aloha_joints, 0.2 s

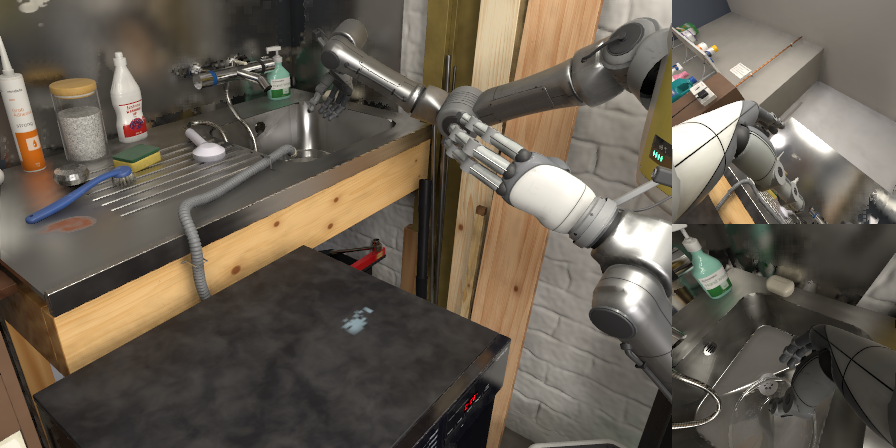R joints 39 44 18 63 4 -96 110, 645 -760 180, 59 1 -81, -51 -76 -39, 58, tips 13 14 134, 25 88 135, 6 88 135, -12 89 132. L joints 0 14 -4 139 -125 27 -130, 449 61 380, 31 -94 17, -84 -35 -42, 104, tips 9 10 133, 25 -112 135, 7 -113 135, -11 -113 131. Torso joints 775. Camera 705 744 628, -6 -88 -47, -100 7 0
[0.006, 0.246, -0.073, 2.425, -2.174, 0.463, -2.271, 1.00, 0.009, 0.010, 0.133, 0.025, -0.112, 0.135, 0.007, -0.113, 0.135, -0.011, -0.113, 0.131, 0.683, 0.777, 0.322, 1.099, 0.077, -1.669, 1.925, 0.56, 0.013, 0.014, 0.134, 0.025, 0.088, 0.135, 0.006, 0.088, 0.135, -0.012, 0.089, 0.132, 0.775]

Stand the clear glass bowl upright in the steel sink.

[0.007, 0.245, -0.072, 2.425, -2.174, 0.464, -2.271, 1.00, 0.009, 0.010, 0.133, 0.025, -0.112, 0.135, 0.007, -0.113, 0.135, -0.011, -0.113, 0.131, 0.711, 0.785, 0.317, 1.091, 0.074, -1.685, 1.922, 0.57, 0.012, 0.014, 0.134, 0.025, 0.089, 0.135, 0.006, 0.089, 0.135, -0.012, 0.089, 0.132, 0.775]
